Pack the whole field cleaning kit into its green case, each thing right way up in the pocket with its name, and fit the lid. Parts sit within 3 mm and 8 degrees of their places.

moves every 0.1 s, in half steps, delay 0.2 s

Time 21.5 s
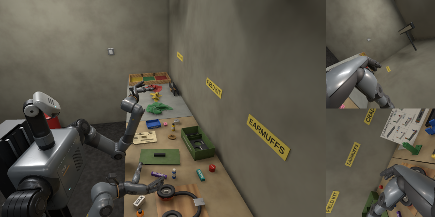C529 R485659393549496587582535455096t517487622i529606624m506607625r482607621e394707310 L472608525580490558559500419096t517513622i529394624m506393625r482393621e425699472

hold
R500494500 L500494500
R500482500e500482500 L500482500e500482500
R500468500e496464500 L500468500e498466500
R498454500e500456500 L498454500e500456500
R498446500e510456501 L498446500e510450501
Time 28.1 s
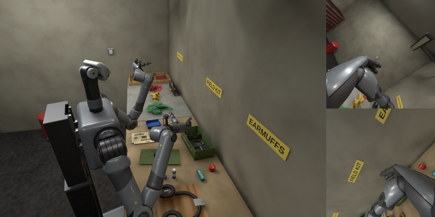C529 R524637474511496599593535491096t517487622i529606623m506607625r482607621e473684362 L460585590551490585586500449085t517513622i529394624m506428617r484420620e438677523

hold
Lm500503492r500502487
Lm500501495r500501494
Lm500500496r500499495
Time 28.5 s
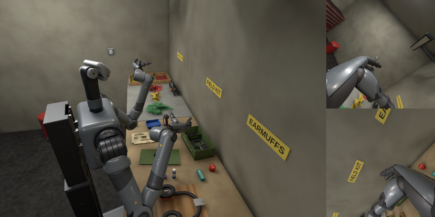C529 R524637474511496599593535491096t517487622i529606623m506607625r482607621e473684362 L460585590551490585586500449071t517513622i529395624m506456579r487460572e438677523

L504500502500502502500r500499496
L510500503501504506500
L518500504501508512500e491500511
L527500506502514518500e485498517
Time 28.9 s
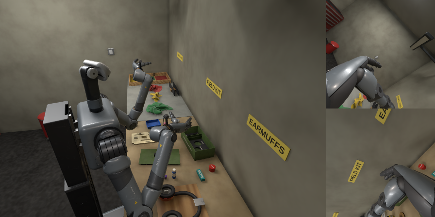C529 R524637474511496599593535491096t517487622i529606623m506607625r482607621e473684362 L461585590552490585585501448071t517513622i529395624m506456575r487460567e438677523

L537500505502518522500e482498520
L545502504502522528500e478496524
L554506503505526536500e474496526
L562510501506530542500e470496529
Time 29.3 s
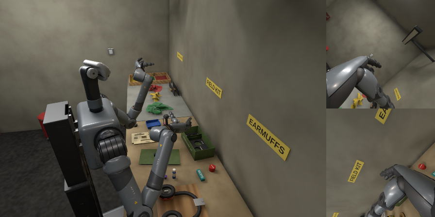C529 R524637474511496599593535491096t517487622i529606623m506607625r482607621e473684362 L469586591563499577576516437071t517513622i529395624m506456575r487460567e434676528

L570514496508534545500e467492533
L575522490510538551500e461490535
L579530483513540555500e457488538
L582538475515544559500e453484538
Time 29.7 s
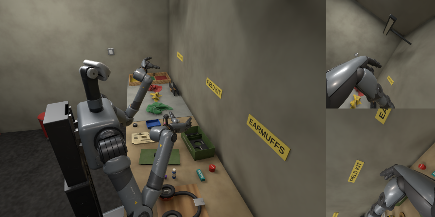C529 R524637474511496599593535491096t517487622i529606623m506607625r482607621e473684362 L483589590576516563554539425071t517513622i529395623m506456575r487460567e429675533

L582550469517546563500e451480538
L577562461522550564500e449478538
L570576454522552564500e447474539
L562586449522554564500e445468539
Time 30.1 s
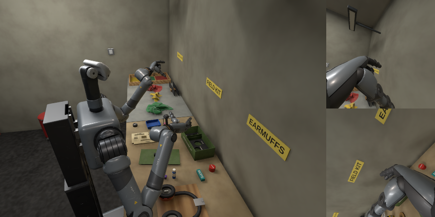C529 R524637474511497599593535491096t517487622i529606623m506607625r482607621e473684362 L503602583578550539497564423071t517513622i529395623m506456575r487460567e417670543

L549596444523556564500e445464535
L535604439521560562500e447462533
L521608436519562559500e448458530
L507610437517562555500e450456526
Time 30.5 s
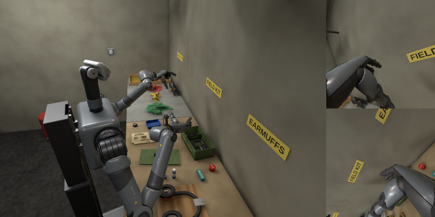C529 R524637474511496599593535491096t517487622i529606623m506607625r482607621e473684362 L513620572561575523446562443071t517513622i529395623m506456575r487460567e408665549

L493610436512562551500e452452524
L479608438508560547500e454450522
L467604441506558542500e458448520
L457594443501556538500e461450515
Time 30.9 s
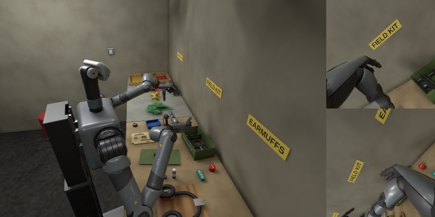C529 R524637474511496599593535491096t517487622i529606623m506607625r482607621e473684362 L511648557531595510406532488071t517513622i529395623m506456575r487460567e395653556

L449584446497552534500e467452513
L447574448492548529500e471452510
L446566452490542523500e477452508
L446554458490538519500e480456506
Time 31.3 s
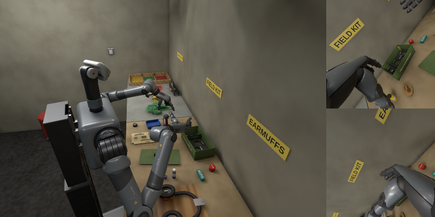C529 R524637474511497599593535491096t517487622i529606623m506607625r482607621e473685362 L501667545508600501404508526071t517513622i529395623m506456575r487460567e387642559

L449544462489532517500e482464504
L455536466487526513500e488464503
L459530471487522511500e488466503
L466522477491518509500e490478501
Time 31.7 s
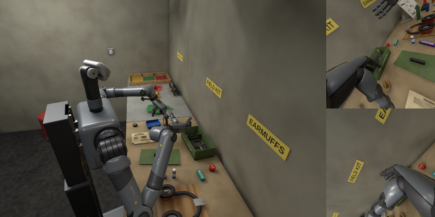C529 R524637474511496599593535491096t517487622i529606623m506607625r482607621e473684362 L489677536495600493413499548071t517513622i529395623m506456575r487460567e383634559

L472514482493514507500e494482501
L479510486492510505500e496484500
L487506491494506502500e498490500
hold
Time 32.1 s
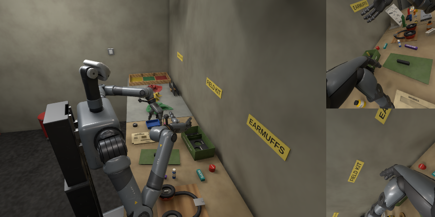C529 R524637474511496599593535491096t517487622i529606623m506607625r482607621e473684362 L483681532489599488418498557071t517513622i529395623m506456575r487460567e381630560

hold
L500500500
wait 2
R508506481 L510500479500498502500t500495502i499511502
R521512460 L522502456500496502500t500489502i498516502
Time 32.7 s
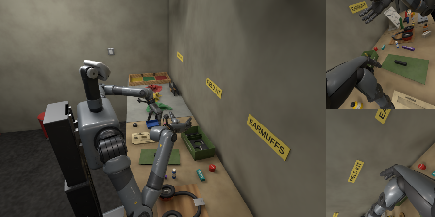C529 R524637474511496599593535491096t517487622i529606623m506607625r482607621e473684362 L482681531489598487419498559071t517513622i529395623m506456575r487460567e381629560

R533520437 L538502433498492502500i499515501
R541524420 L553502417496488502500t500489501i499511500
R547528412e454450412 L563504412496486504500t500489500i500503500
R549530410e455440416 L567506412496486504500t500490500i500504500
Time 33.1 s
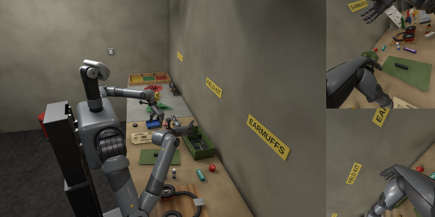C529 R529640464511497599593535491096t517487622i529606623m506607625r482607621e467678348 L488682521487598485417498555052t517503624i527411625m506456575r487460567e390635561

R547530410e461430419 L569506412496486502500t500497500i500500499
R543528414e470420426 L569506410496484502500t500494500i499512499m500500499r500500499
R538522427e481422441 L567508410496484502500t500501500i500501500m500500499r500501500
R531518439e488430457 L564508408496484502500t500499499i500501500m500501500r500500501
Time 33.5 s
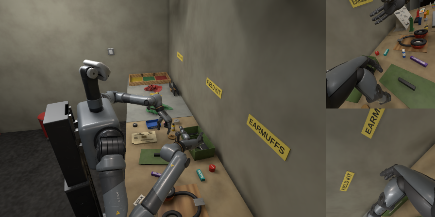C529 R539646444511497599593535491096t517487622i529606623m506607625r482607621e459663330 L503683501486597481411496546041t517494624i527415625m506456575r487460567e410647559

R523512458e492454473 L556510405494484502500t500499499m500500501r500500501
R514508475e495474486 L548512402494484502500i500499500
R507504487 L533518397496484502500t500492500i499509499m500500499r500500499
L519522394496484502500t500499500i500499500m500500499
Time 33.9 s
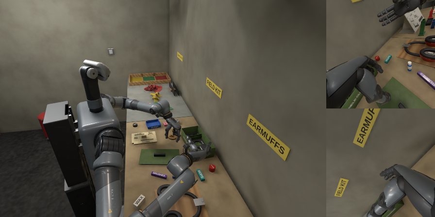C529 R545649433511497599593535491096t517487622i529606623m506607625r482607621e457653323 L514684483486596477407495537038t517492623i527418625m506457575r487460567e425654553

L501526396494484502500i500498500
L486530401494486502500m500500501
L477538418496488500500r500500501
L475542440498492500500
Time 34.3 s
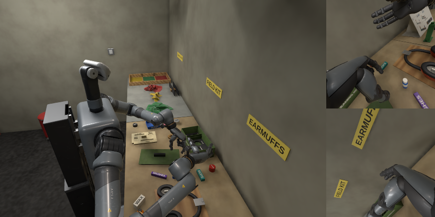C529 R546650431511497599593535491096t517487622i529606623m506607625r482607621e457652323 L518689457486595471403493525035t517489623i527418625m506456574r487460566e438664538

L481540465498496500500
L493530485
L498518496
L500508500
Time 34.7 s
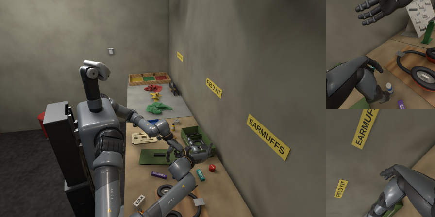C529 R546650431511496599593535491096t517487622i529606623m506607625r482607621e457652323 L514698446487594469402493520036t517490623i527417625m506456575r487460567e438670533

hold
hold
hold
hold
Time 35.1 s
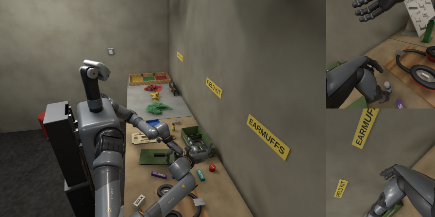C529 R546650431511496599593535491096t517487622i529606623m506607625r482607621e457652323 L514699445487594468402494520036t517490623i527417625m506456575r487460567e437670533

hold
L500512500t500494500i500506500
L502526498498498500500t500488500i499512500
L502534496t500488500i499512500
L499534494t500490500i499512500
L499528494t500492500i499511500
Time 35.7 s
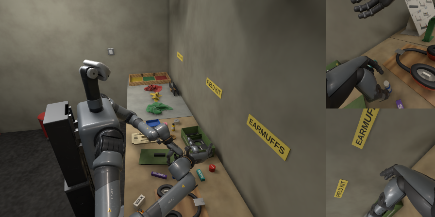C529 R546650431511496599593535491096t517487622i529606623m506607625r482607621e457652323 L515704445487594468402493519022t517480623i526427625m506456575r487460567e436672532

L498518494t500492500i500507500
L498508498t500492500i500505500
L500502500t500500499i500503499m500500499r500500499
Lt500495498i499509497m500500498r500500498
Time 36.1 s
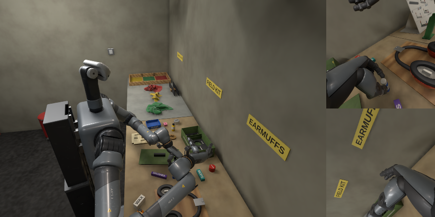C529 R546650431511496599593535491096t517487622i529606623m506607625r482607621e457652323 L514708444487594468402494520007t517471623i525437625m506456575r487460567e435673531

Lt501488497i499516495m500500497r500500497
Lt502483495i499517494m500500497r500500497
Lm500500497r500500497
Lt504483495i499516494m500500497r500500497
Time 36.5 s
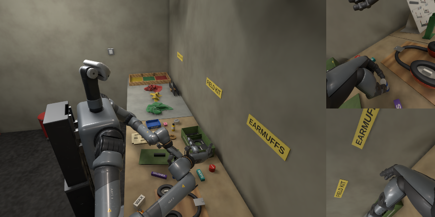C529 R546650431511497599593535491096t517487622i529606623m506607625r482607621e457652323 L514708444487594468402494519004t516470623i524442624m506456572r487460564e435673530

Lm500500497r500500497
L500496500m500500497r500500497
L500476500
L500452504500502500500m500500497r500499497
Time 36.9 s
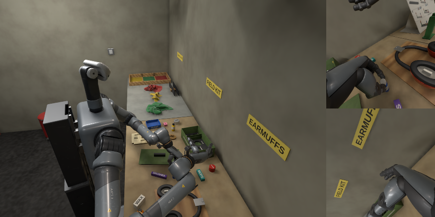C529 R546650431511496599593535491096t517487622i529606623m506607625r482607621e457652323 L514708444487594468402494519003t515469623i524442624m506456569r487460561e435673531

L506428520500508500500
L511414537500512502500
L517416561500516502500t505484495m500500497r500499499
L523424580502516502500
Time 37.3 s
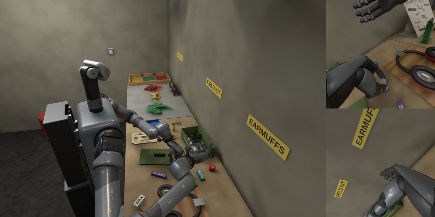C529 R546650431511496599593535491096t517487622i529606623m506607625r482607621e457652323 L516694448486594468403493524003t515469623i524442624m506456566r487459558e438668535

L528436592500516502500
L530450598500518502500
L531460602500518502500
L531468606500516502500
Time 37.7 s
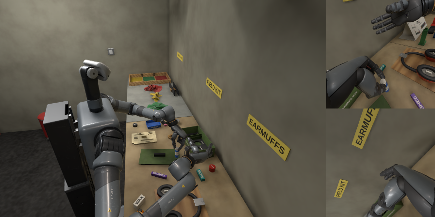C529 R546650431511496599593535491096t517487622i529606623m506607625r482607621e457652323 L521680467481594471407492536003t515469623i524442625m506456563r487458557e439657544

L531474606500516502500
L531480608502516504500
L533486608502516502500
L533492608502518502500
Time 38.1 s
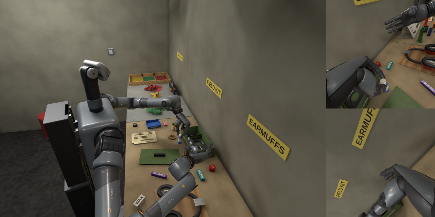C529 R546650431511496599593535491096t517487622i529606623m506607625r482607621e457652323 L528675491476594474412490547003t515469623i524442625m506456563r487458557e438649549

L533496608502518502500
L533500608502516502500
L533508608502516502500
L531516604502516500500
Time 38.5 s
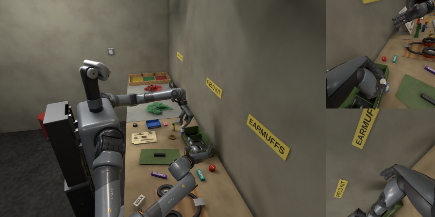C529 R546650431511497599593535491096t517487622i529606623m506607625r482607621e457652323 L534673511472593478418489557003t515469623i524442625m506456563r487458557e442644549

L528526588502512500500
L522532570502508500500
L512532543t506484495i499517493m500499500r500499499
L504530520
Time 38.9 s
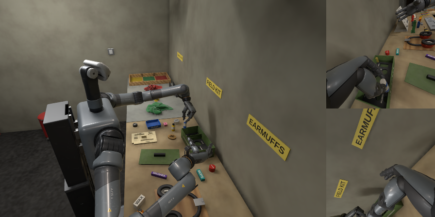C529 R546650431511497599593535491096t517487622i529606623m506607625r482607621e457652323 L541679534469593481425488565003t515469623i524442625m506456563r487458557e453637543

L501518506502500500500
L500508502
hold
hold
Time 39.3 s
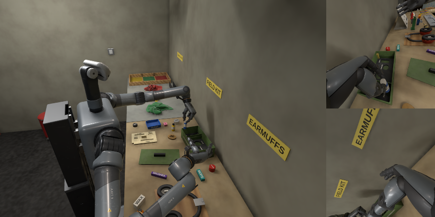C529 R546650431511497599593535491096t517487622i529606623m506607625r482607621e457652323 L541683536469593482426487566004t516469623i524442625m506455563r486457556e455638541

hold
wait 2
L502514500
L504532500
L504548500
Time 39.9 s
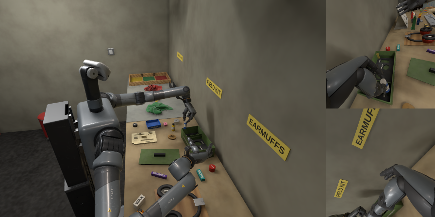C529 R546650431511496599593535491096t517487622i529606623m506607625r482607621e457652323 L542684536469593483426487566004t517469623i524442625m506455563r486457556e455638541

L506556499
L504558500
L502554500
L500542500
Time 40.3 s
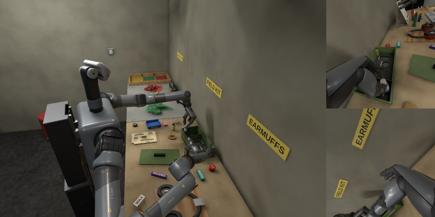C529 R546650431511497599593535491096t517487622i529606623m506607625r482607621e457652323 L543695536468593482426487566004t517469623i524442625m506455563r486457556e458641537

L500528500
L500514500
L500504500
hold
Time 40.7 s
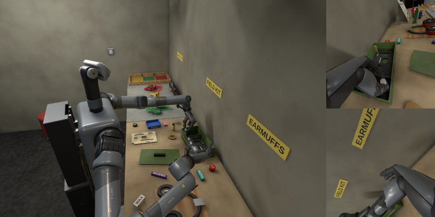C529 R546650431511497599593535491096t517487622i529606623m506607625r482607621e457652323 L543702536468593482426487566004t517469623i524442625m506455563r486457556e459642534

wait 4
L500502500
L500506500
L500510500
L500510500
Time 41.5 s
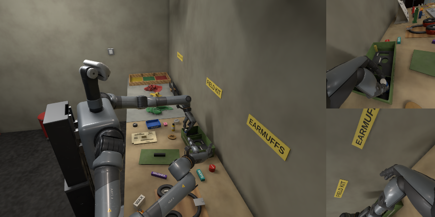C529 R546650431511496599593535491096t517487622i529606623m506607625r482607621e457652323 L543703536469593483426487566004t517469623i524442625m506455563r486457556e459642534

L500510500
L500508500
L500508498
L500510500
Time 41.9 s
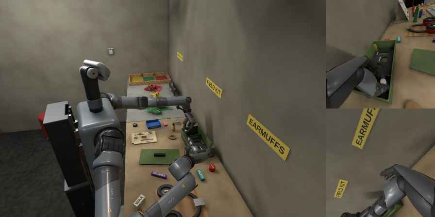C529 R546650431511496599593535491096t517487622i529606623m506607625r482607621e457652323 L543705536469593482426487566004t517469623i524442625m506455563r486457556e460643532

L500510500
L500508500
L500510500
L500510500
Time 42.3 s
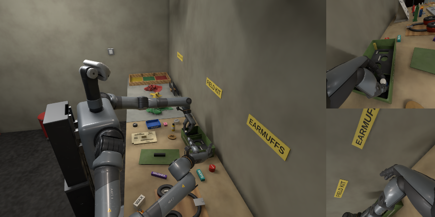C529 R546650431511497599593535491096t517487622i529606623m506607625r482607621e457652323 L543707536469593483426487566004t517469623i524442625m506455563r486457556e461643531

L500506500
L498500500
hold
hold
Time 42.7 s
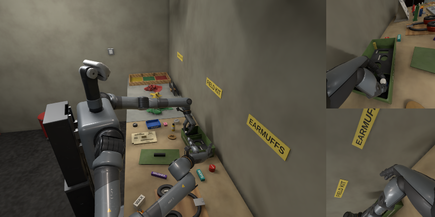C529 R546650431511496599593535491096t517487622i529606623m506607625r482607621e457652323 L543708536469593483426487566004t517469623i524442625m506455563r486457556e462642530

hold
L500500500
hold
Lt503491498i499510496
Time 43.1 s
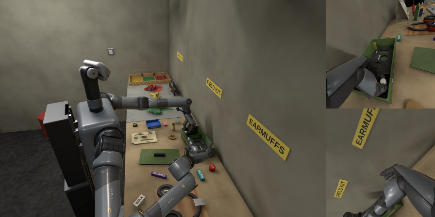C529 R546650431511497599593535491096t517487622i529606623m506607625r482607621e457652323 L542708536469593483426487566004t517469623i524442625m506455563r486457556e461643531

L500502500t500499500i500501500
Lt500501500i500499500
Lt500501500i500498500
L500500500t500502500i500498500
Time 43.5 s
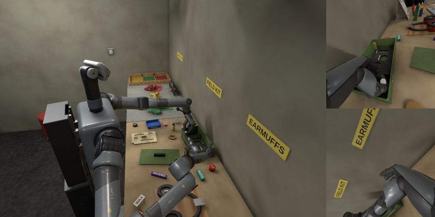C529 R546650431511496599593535491096t517487622i529606623m506607625r482607621e457652323 L543708536469593482426487566005t517470623i525442625m506455563r486457556e462643531

L500498500t500502500i500498500
L500492502t500504500i500497500
L500480500t500502500i500495500m500501503r500501502
L500472500t501500500m500500506r500501505
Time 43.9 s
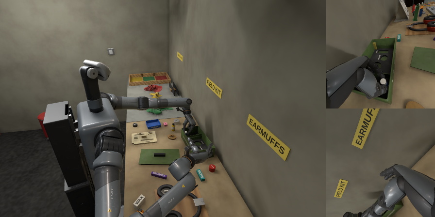C529 R546650431511497599593535491096t517487622i529606623m506607625r482607621e457652323 L543708536469593483426487566009t517472623i525439625m506455563r486457556e461643531

L498472500t500499500i500497500m500500506r500501505
L498476500m500500506r500501505
Li500499500m500500505r500501505
Lm500500505r500501505
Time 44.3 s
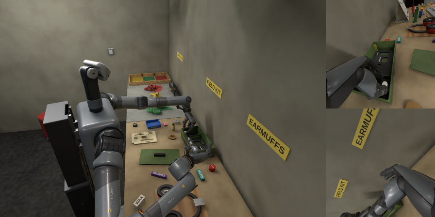C529 R546650431511497599593535491096t517487622i529606623m506607625r482607621e457652323 L543702536469593483426487566012t517474623i525434625m506456569r487458561e459643534

L500500500m500500503
hold
R503500492 L500490498t500506500i500495500
R512500475 L498474498t500511500i501489500
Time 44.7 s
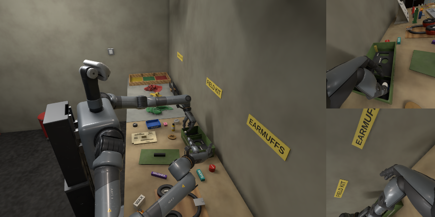C529 R546650431511496599593535491096t517487622i529606623m506607625r482607621e457652323 L543702536469593483426487566012t517474623i525433625m506456575r487459566e459642534

R520500456 L493462485500504500500t500515500i501485500
R527498440 L480460458500508498500
R528498433 L468466430502514496500t500507500
R527500440 L456474409502522496500
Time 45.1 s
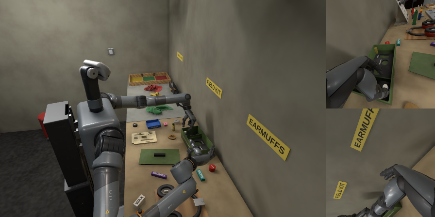C529 R549650425511497599593535491096t517487622i529606623m506607625r482607621e451659326 L542696534469593483427487567030t517485623i526421625m506456575r487459567e454644539

R522500452 L451480396501528494500e459526519
R517500466 L449486392501530494500e469522513
R510500481 L449488390499530494500e478522504
L449490390499530494500e486520499
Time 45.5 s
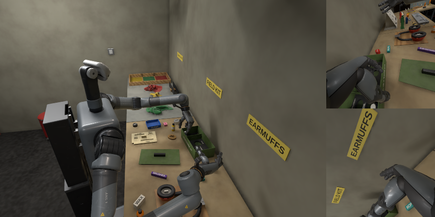C529 R554650412511497599593535491096t517487622i529606623m506607625r482607621e449664329 L532690514471595490439489578036t516490623i527418625m506456575r487459567e445650544

L449492390499530492500
L449494390499528492500
L451494390499528494500
L451496392499530494500
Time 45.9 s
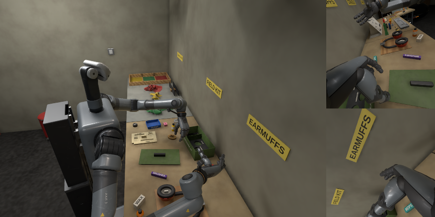C529 R555650411511497599593535491096t517487622i529606623m506607625r482607621e449664329 L521688490475597497457492590037t516490623i527418625m506456575r487459567e443655543

L449498390498530494500
L449498392497528492500
L449498392497528492500
L449500392497530492500
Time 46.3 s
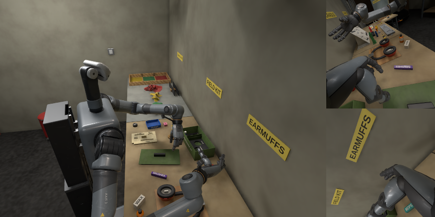C529 R555650411511497599593535491096t517487622i529606623m506607625r482607621e449664329 L512687469479598501475493596037t516490623i527418625m506456575r487459567e445657539

L449502392498530494500
L449502392496530494500
L451504394495528492500
L449506394495528492500
